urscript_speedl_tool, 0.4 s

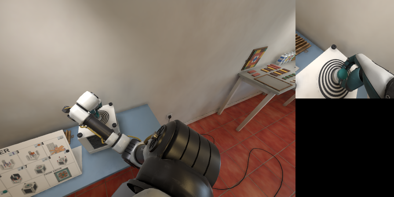R -321 545 455, 0 100 0, -44 0 90, 28, tips 15 23 124, 24 67 125, 6 66 125, -10 43 56, -22 42 51. Base. Head -64 42. Camera 795, 0 67 74, 100 0 0

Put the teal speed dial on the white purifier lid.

speedl(in_tool([-0.001, 0.000, 0.023, 0.00, 0.00, 0.00]), a=5)
rq_move(220)
set_thumb([0.000, 0.000, 0.000])
set_index([0.000, 0.000, 0.000])
set_middle([0.000, -0.005, -0.003])
set_ring([0.000, 0.000, 0.000])
set_little([0.000, 0.000, 0.000])
set_base([0.000, 0.000, 0.000])
set_head([0.00, 0.00])
